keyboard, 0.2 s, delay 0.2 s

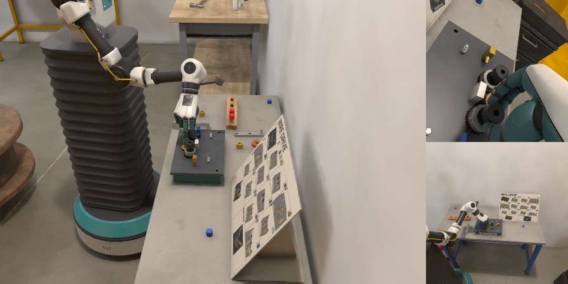R -80 788 1207, 0 100 1, -21 1 -98, 21, tips 15 28 124, 24 65 125, 6 63 125, -10 42 56, -22 42 51. Base. Camera 1696, 0 57 82, 100 0 0

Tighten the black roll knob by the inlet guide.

> x15 thumb 0 2 -1 middle 0 -1 0
